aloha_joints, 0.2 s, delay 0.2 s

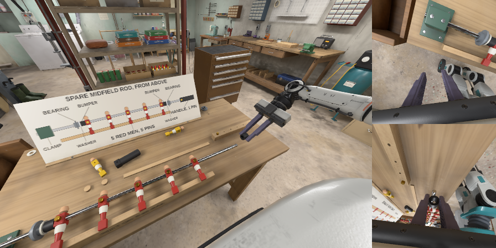R joints 51 86 -61 77 -45 89 74, 374 -432 945, 0 72 -70, -100 -1 -1, 26. L joints 104 104 -98 130 -83 102 55, 239 418 965, -12 -5 -99, 47 -88 -1, 42. Torso joints 377. Base. Head -25 42. Camera 146 -35 1353, 67 -31 -67, -42 -91 0
[1.819, 1.821, -1.704, 2.277, -1.442, 1.776, 0.964, 0.33, 0.883, 1.501, -1.073, 1.348, -0.788, 1.551, 1.299, 0.20, 0.377, 0.000, 0.000, 0.000, -0.435, 0.731]

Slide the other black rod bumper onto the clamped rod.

[1.819, 1.821, -1.703, 2.277, -1.442, 1.776, 0.964, 0.33, 0.867, 1.492, -1.084, 1.346, -0.795, 1.527, 1.291, 0.00, 0.377, 0.000, 0.000, 0.000, -0.435, 0.732]
